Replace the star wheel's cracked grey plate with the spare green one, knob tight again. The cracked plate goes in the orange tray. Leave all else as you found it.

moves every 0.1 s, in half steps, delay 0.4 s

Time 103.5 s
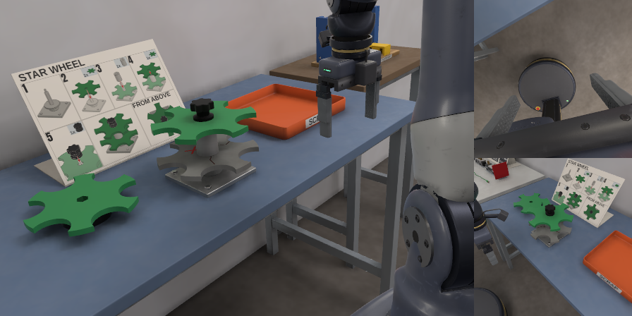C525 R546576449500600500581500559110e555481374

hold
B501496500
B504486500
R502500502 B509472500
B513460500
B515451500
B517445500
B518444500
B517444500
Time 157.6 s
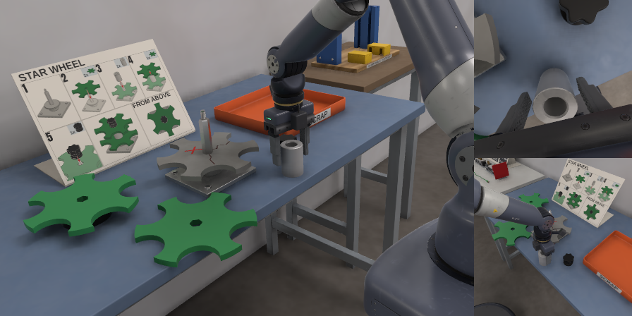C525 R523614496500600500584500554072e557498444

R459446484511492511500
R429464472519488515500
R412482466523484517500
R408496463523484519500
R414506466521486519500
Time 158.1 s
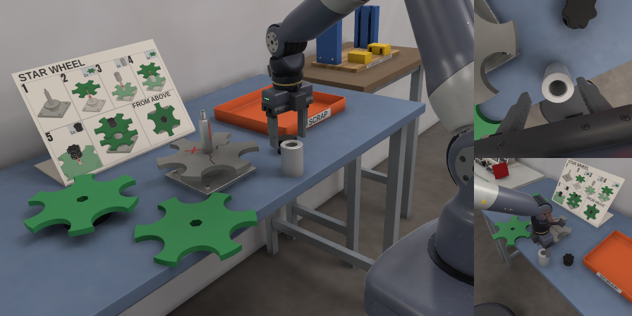C525 R521601496497600503583501556072e561493438

R423512468519488517500
R445516477515490513500
R467516486510492508500
R486510495
R496502498
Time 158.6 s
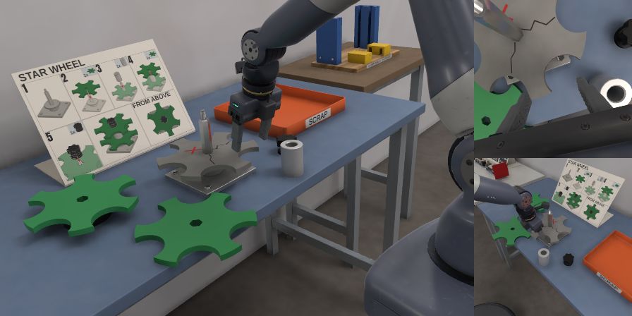C525 R497598487480595522575500567072e557490428

R502498498500500502500
hold
hold
R502522500
R502544502
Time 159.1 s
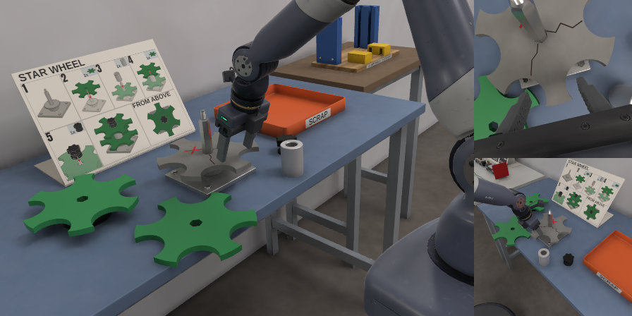C525 R490601484474593527571500570072e554491427

R502550502
R502540500
R502522498
R502506498
hold
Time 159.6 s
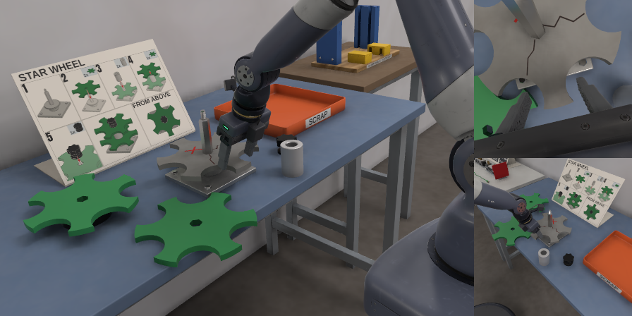C525 R491607485474593527571500570072e552493429

R502498500500500500460
R502498500500500500460
R502498500500500500460
R502498500500500500460
R502498500500500502460
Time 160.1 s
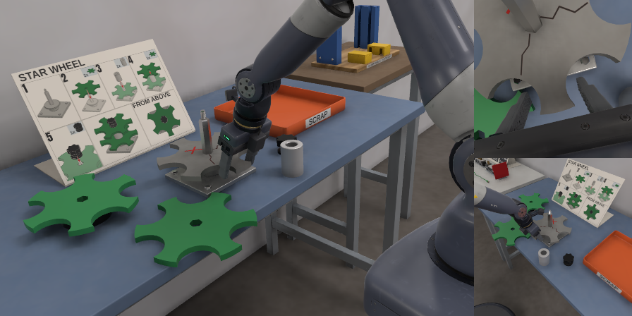C525 R491612484474593527571500570071e549495431

R502498500500500502490
R502498500500500500490
R502498500500500500490
hold
hold
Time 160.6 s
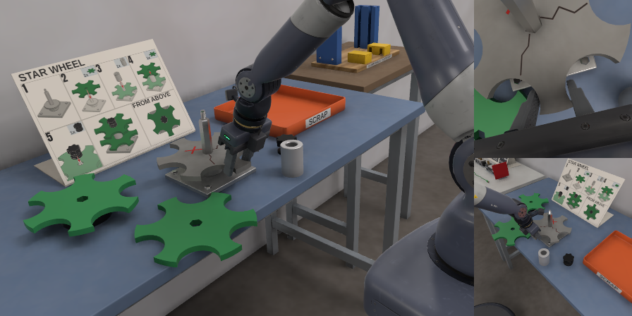C525 R491612484473593527571500570044e549495431

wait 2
R502484498
R502468498
R500448500
R500434500
R502426500504500504500
R502428500
